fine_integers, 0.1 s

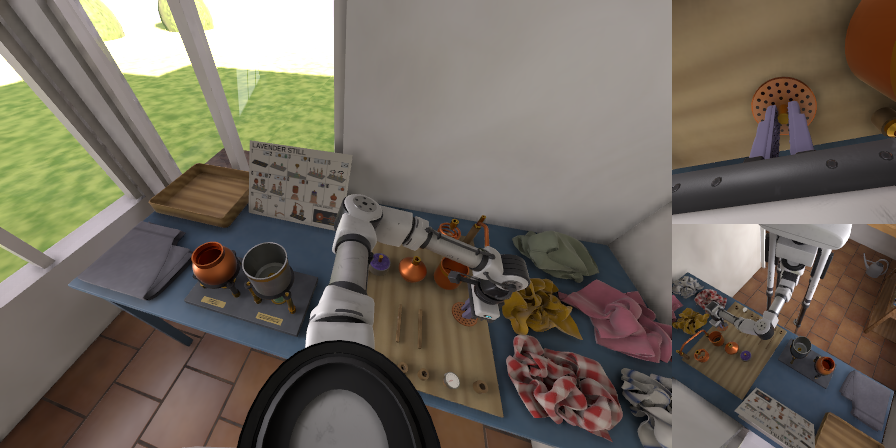R 523 -381 30, 0 0 -100, 97 -25 0, 11. Base. Camera 249 2 701, 68 2 -74, 3 -100 0
52262,-38077,2956,-24784,-19271,56,1146,0,0,0

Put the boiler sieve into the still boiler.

52261,-38077,4406,-24787,-19277,52,0,-17,16,0
